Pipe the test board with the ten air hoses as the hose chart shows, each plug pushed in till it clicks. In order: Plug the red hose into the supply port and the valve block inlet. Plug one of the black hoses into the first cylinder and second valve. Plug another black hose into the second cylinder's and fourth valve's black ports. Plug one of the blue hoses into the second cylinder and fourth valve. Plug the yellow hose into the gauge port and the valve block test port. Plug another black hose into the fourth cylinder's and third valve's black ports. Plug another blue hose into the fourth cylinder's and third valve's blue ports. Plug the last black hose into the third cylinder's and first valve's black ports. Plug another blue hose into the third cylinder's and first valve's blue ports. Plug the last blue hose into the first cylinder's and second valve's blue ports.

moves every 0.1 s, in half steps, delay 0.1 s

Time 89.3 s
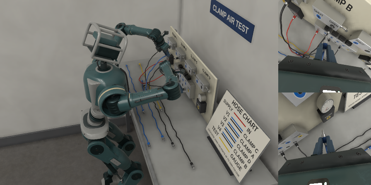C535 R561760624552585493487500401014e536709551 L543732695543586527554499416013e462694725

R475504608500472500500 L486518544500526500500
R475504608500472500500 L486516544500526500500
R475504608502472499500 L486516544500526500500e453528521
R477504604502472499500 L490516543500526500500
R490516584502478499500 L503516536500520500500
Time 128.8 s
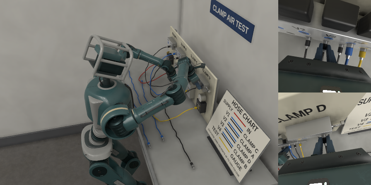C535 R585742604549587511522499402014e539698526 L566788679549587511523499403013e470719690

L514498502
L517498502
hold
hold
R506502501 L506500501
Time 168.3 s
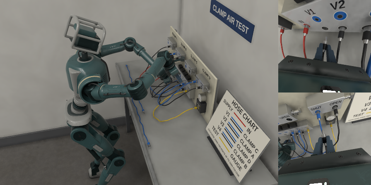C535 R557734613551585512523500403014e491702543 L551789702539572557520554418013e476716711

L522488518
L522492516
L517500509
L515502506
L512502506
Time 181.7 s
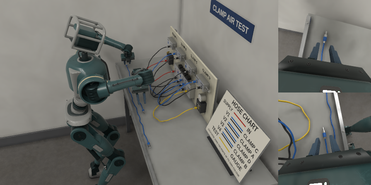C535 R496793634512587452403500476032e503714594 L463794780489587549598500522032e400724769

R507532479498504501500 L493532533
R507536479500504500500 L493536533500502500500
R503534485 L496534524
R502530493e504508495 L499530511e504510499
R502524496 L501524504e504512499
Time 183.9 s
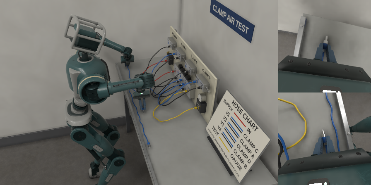C535 R497802630510587451402500480014e504719592 L462802786490587549598500520013e399727769

R508420514500492500500 L519422460504506505500
R519414498500484500500 L529420452505512509500
R530412487500480500500 L536420449506518511500
R534410481499478498500 L539418446509520511500
R536408477499476498500e479428463 L541418445509520511500
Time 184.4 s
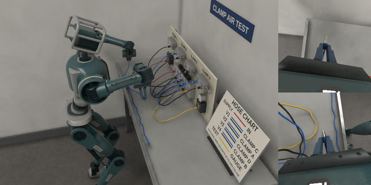C535 R501780632515587453405500469014e502706589 L469781775491584553599504511013e403723769

R536408477500476500500e470420462 L543418444507520512500
R536408477500476500500e471432459 L543420444507522512500e563454484
R534408479500476500500e465434461 L542420447508522514500e563438476
R535406480500476500500e465442461 L542418447510522513500e558422467
R535408480499476498500e468456462 L541418445509520511500e554412458
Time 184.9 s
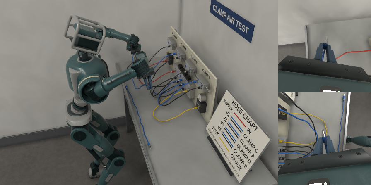C535 R510754626526587457414500448014e495687577 L480758760493579561598516491013e420711765

R536410477499476498500e462454464 L543420444507520512500e546410449
R537416476500476500500e463460465 L544426443507522512500e544416443
R540438476500474500500 L548444438508524514500e548430438
R543464474499470498500 L556466431509528515500e556450436
R548484473499468498500 L559486426509530515500e560456428
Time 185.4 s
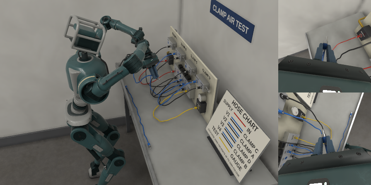C535 R520731620536586465429501430014e486677566 L492738744497573568592529472013e434689751

R548494473500466500500 L561496422511530514500e562466424
R548500470500466500500 L560498420512530516500e562484424
R548502470500466500500 L561500419511532517500e559496426
R546502472500466500500 L563498421511532517500
R546500472499464498500 L561498419511532517500
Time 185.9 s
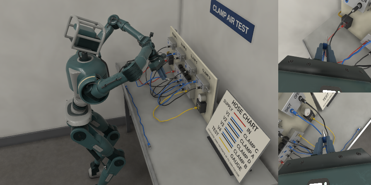C535 R534729612545586477455500411014e485682554 L509736723507566575575546452013e452682730

R546500472500464497500e500534454 L561498419511532517500
R546500472502466499500 L561500419509530515500
R546500472500466500500 L561500419511530514500
R545500473500466500500 L560506420512532516500
R540504476500470500500 L556524426509530515500
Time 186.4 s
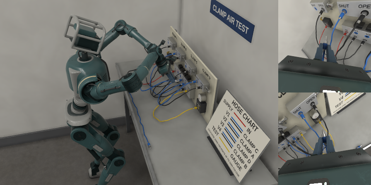C535 R547729604551586493486500401014e485690542 L527736701519560577550562439013e464685709

R538510478500472500500 L551544432508526514500
R534516479499474498500 L549562439509524511500
R531516478500476497500 L545574444509522511500
R526516482502478499500 L540578456507520509500
R525512486500482500500 L534576476506518508500
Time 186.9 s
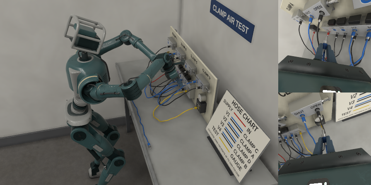C535 R557732598552585506513500401014e484697535 L541749682530557577525573436013e473697691

R515508493500488500500 L527572515504512505500
R506502498 L519566551
L513560569498502501500
L511554570e507534555
L512548564e507544555
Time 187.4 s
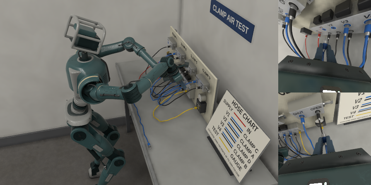C535 R560734596551585512522500402014e484700533 L548768688535556575516576436013e477708692

L513544556
L509532541
L505522526
L503510513
L501502507
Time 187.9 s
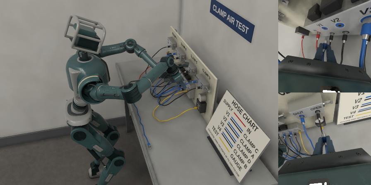C535 R560734596551585512522500402014e484699533 L550778701535556575516575436013e478716701

hold
L500500500
hold
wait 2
L512490506500502500500
L523482513
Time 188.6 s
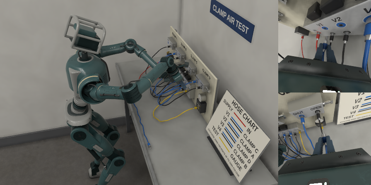C535 R560734596551585512522500402014e484699533 L551778702535556575516575436013e478716702

L523486513500502500500
L516496508
L513502507
L513502507
L514502505
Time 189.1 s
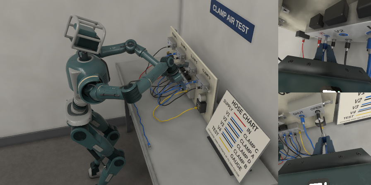C535 R560734596551585512522500402014e484699533 L556776705536556575515575436013e478717701

L511500501
L510500503
R500502500498498501500
hold
R503500500500500500500
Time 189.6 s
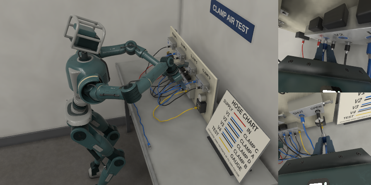C535 R560734596551585511523499403014e484699533 L558776706535556575515575436013e478718700

hold
R500500500 L503500500
L510500503
L518500504e502518493
L522500506e502524496
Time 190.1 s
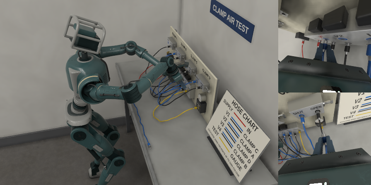C535 R560734596551585511522500403014e484699533 L558776706535556575515575436013e478719699

L525500506
hold
hold
hold
L506502501
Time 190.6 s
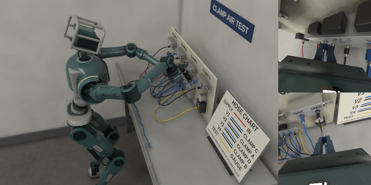C535 R560733596551585511522500403014e484700533 L560776706534557575515576436013e479722698

L497502500
L494500499
hold
hold
L496500498501500502510
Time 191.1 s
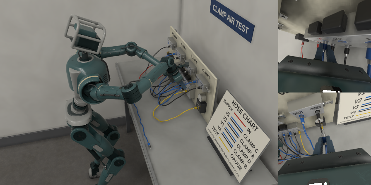C535 R561734596551585511522500403014e484700533 L560776706536556575515575436013e478720700

L496500498501500502508
L499500498
hold
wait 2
L502498499
L501492492
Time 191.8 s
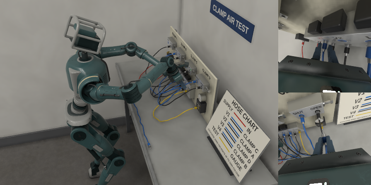C535 R560734596551585511522500403014e484700533 L559776706536556575515576437021e478721700

L495486481
L482474464
L471462449
L462454438
L459450431
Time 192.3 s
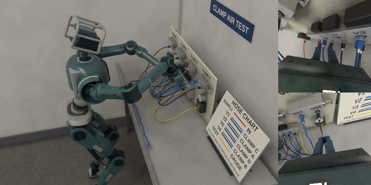C535 R560734596551585511522500403014e484700533 L556771699536556575515576436021e478716698

L462446425
R499500506 L469442431497498500500
R495502529 L468438456489498499500
R491502553 L467434487482498496500
R486504579e523478546 L465428517474498495500
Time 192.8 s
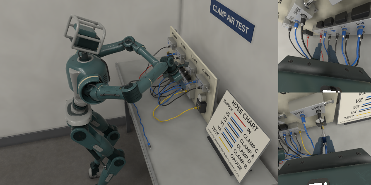C535 R560734598551585512522500403014e485699535 L546755681536558573515573434021e476705693

R484504594 L464428535468500495500
R483504599 L465438543467500493500
R483506599 L465454543467500493500
R483506599 L465476543465500494500
R483504599 L465494543465498494500
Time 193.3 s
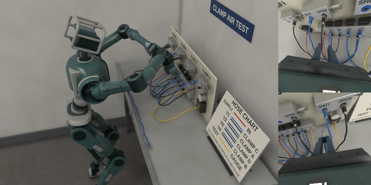C535 R556735623551585511522499403014e492694551 L536738688541574554519551416021e467692716

R483504599e516484582 L465510540468498495500
R483504599 L464518538468500495500
R483504599 L464530538465500494500
R485506598 L465538540465500494500
R491508593 L468538537471500495500
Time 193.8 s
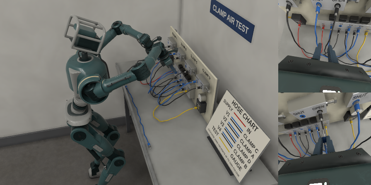C535 R551737651551585511522500403014e497691574 L526741699546585528522520404021e453697741

R501510580 L472532529475500497500
R525514554 L482518516483500498500
R545520531 L493508508493500498500
R544518514
R531512507 L500502500
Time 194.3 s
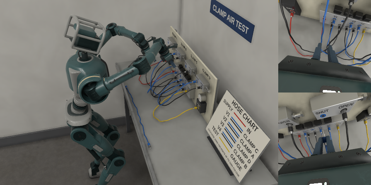C535 R554740669550586511522500403014e497696594 L520747706549586511522500402021e442705754

R515506503
hold
hold
R500500500
hold
hold
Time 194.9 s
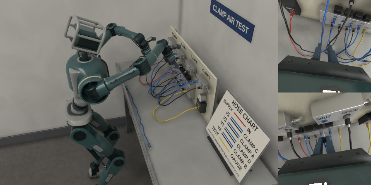C535 R559742670551585512523500403014e498698596 L520748706549586511522500402021e442705754

R515494493
R530490489
R529496492
R520504500
R514504502
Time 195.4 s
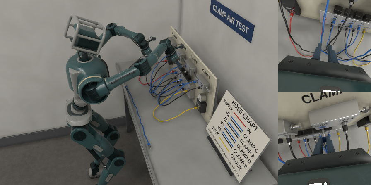C535 R564741669550586512523500403014e498699597 L520748706549586511522500402021e442705754

R514502502
R514502502
R512500503
R510500503
L501500502498500501500
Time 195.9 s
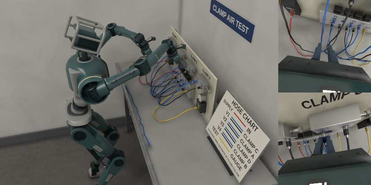C535 R567742669550586511522500403014e498701601 L520747706549586511522500402021e442705754

hold
hold
R514500505
R522500506
R523500507
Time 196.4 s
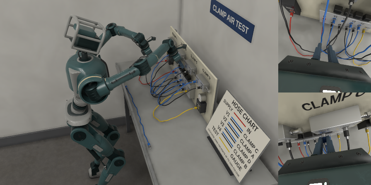C535 R568742669550586511522500403014e498702602 L520747706549587511522500402021e442705754

R528500506
hold
R519500505
hold
L504504502
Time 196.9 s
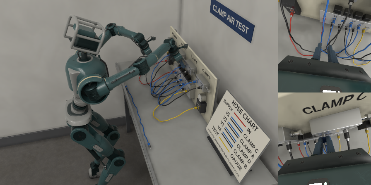C535 R569742670549587510522499402014e497703606 L519747706549587511522500402021e442705754

R516500505
R506502501
R494502499
R492500499
hold
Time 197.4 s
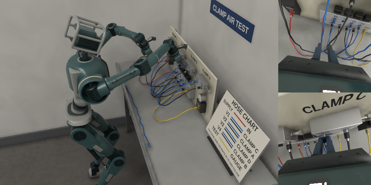C535 R569742670551585512522500403014e498702602 L520748706549587511522500402021e442705754

hold
R493500501500500503515
hold
R497498500
hold
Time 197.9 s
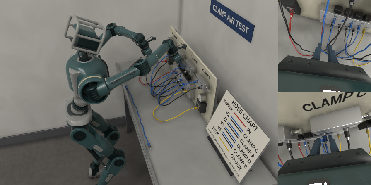C535 R568742670550586512523500403029e498702602 L520747706549587511522500402021e442705754

hold
R503500500
R503498500
R497490500
R493476498
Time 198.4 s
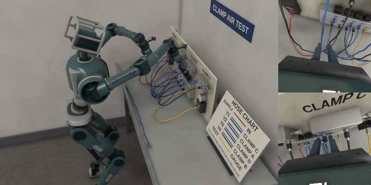C535 R568742670550586512523500403029e498702602 L520748706549587511522500402021e442705754

R481460495
R464452490500500500504 L500500500500498500511
R451460480500506500500 L496498501500494500500
R447478468500514500500 L494496502502488499500
R449508454498522501500e495468451 L490496503502478499500
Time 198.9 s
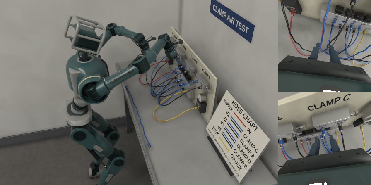C535 R560731666551585510519500402033e497695596 L519747706548587513525500403032e442705754

R451536444498530501500 L485496507500470500500
R453546440501534502500 L483494508500466500500
R454546437501536502500 L483494508500464500500
R452542436498536501500 L482494506500464500500
R451540437498536501500 L482494506500464500500
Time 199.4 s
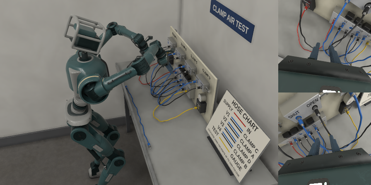C535 R546741651552585495490501401033e496689583 L515746708543587526553500415032e444702751

R452538438500536503500 L482494506500464500500
R451540437500536503500 L482494506500466500500
R451540437498536501500 L482494506500466500500
R451538437498536501500 L479494506500464500500
R449538438501538502500e494496477 L479494506500464500500
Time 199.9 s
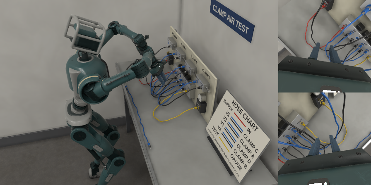C535 R533752633547586478457500410033e495689574 L510744709531587539578500437032e447699748

R449538438501538502500 L481494505500464500500e505478484
R449538438498536501500 L481492505500466500500e501466479
R449538438498536501500 L481492505502466499500e500464480
R449538441500536500500 L481494505500464500500e500466480
R449538441500536500500 L479494506500464500500e498468478
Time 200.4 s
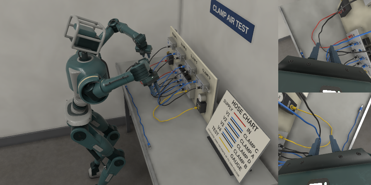C535 R519762616536586464429501430033e494689566 L505742711517586547595499467032e448693743

R448538439500536503500 L480494503500466500500e496468478
R450536443500534503500 L480494503500466500500e496470478
R460530455498526501500 L484494502500474500500e496476482
R474520470500518500500 L491496502500482500500e497482487
R486510485500510500500 L496500501
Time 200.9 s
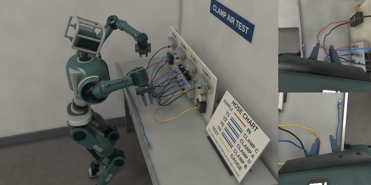C535 R507772602524586455412500453033e494692559 L500741712502587550600500496032e447685738

L498500501500498500500
hold
hold
hold
B500496500
B500490500
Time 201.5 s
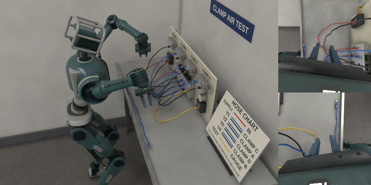C535 R506773601523586455410500456033e494693558 L499741712501587550600500499032e447684737

B499484500
B499478500
B499473500
R502500499 B499470500
B499468500
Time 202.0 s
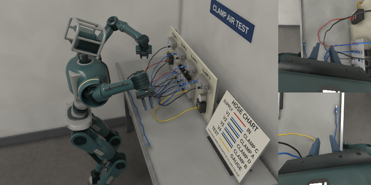C535 R508773591523586455410500456033e496693548 L501741703501587550600500499032e449684728

B499466500
B499466500
B499468500
B499471500
B499476500
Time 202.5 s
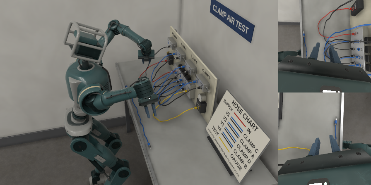C535 R512773573523586455410500456033e500693530 L505741684501587550600500499032e453684710

B499481500
B500486500
B500493500
hold
hold
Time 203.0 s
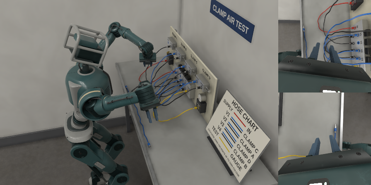C535 R514773564523586455410500456033e501693521 L507741675501586550600500499032e454684700

hold
hold
hold
hold
R495512494500504500500 L497500500500496500500
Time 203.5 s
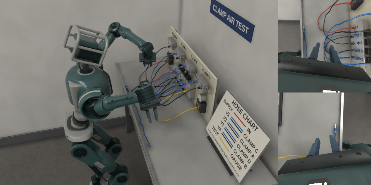C535 R514773564523586455410500456033e501693521 L507741675501587550600500499032e454684701

R488526484500508500500 L494498499500492500500
R478544474500514500500 L492498499500486500500
R470558468500520500500 L487496500500480500500e499486488
R466564463500522500500 L487496500500478500500e495478484
R467562465501522502500e511556471 L487496500500478500500e496484485
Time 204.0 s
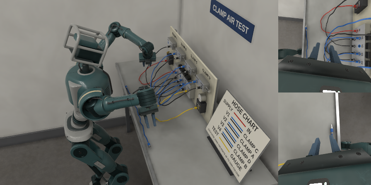C535 R509782559518586453406500465033e503697520 L505740675496587550600500509032e454682700

R475548471501516502500e507554469 L490498500500484500500
R485532481500510500500 L494498499500490500500
R491516492 L497500500500494500500
R497504500500502500500 L498500501
R500500500
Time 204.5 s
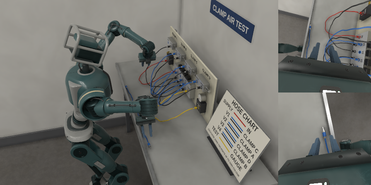C535 R504793552511586451403500478033e505707515 L503740675489587549598500522032e454680698

L500500500
hold
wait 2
L498502501
hold
hold
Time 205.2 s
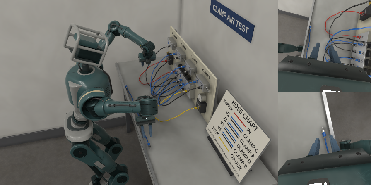C535 R504793552511587451402500478033e505707515 L502740675489587549598500522032e454680698

hold
R502506496499498508492e500516490
R505512491498498517500e499532483
R509516485494498522500e501530489
R509520483492498526500
R508520484494498528500
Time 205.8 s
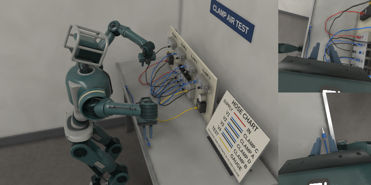C535 R505796550502586449403489477025e505712513 L502740675489587549598500522032e454680698

R506522485496498524500 L500500500
R505524491497498512500
R502524496498498504500
R500522497
R500518497
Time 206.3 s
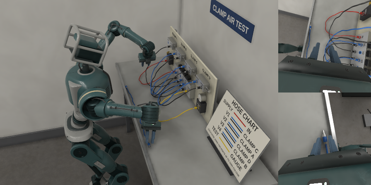C535 R506802547489583445407472476025e506717514 L502740675489587549597500522032e454680698

hold
hold
hold
R507502502
R514500505502500499500
R512502506506500485500
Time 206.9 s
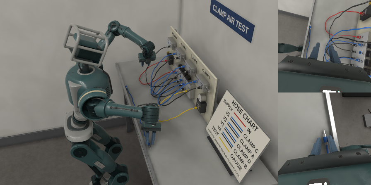C535 R507803547489583445407472476023e506718514 L502740675489587549597500522032e454680698

R504506502508500471500e490512475
R497510500510500464500
R497512500509500465500
R497508500505500481500
hold
